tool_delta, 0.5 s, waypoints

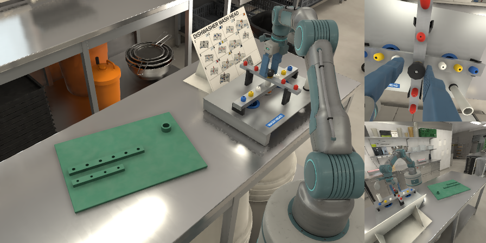R 394 865 1376, 0 100 0, 81 0 59, 48. Base. Camera 1041, 0 64 77, 100 -1 0

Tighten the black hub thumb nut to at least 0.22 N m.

R508500500500500453500 B500501500
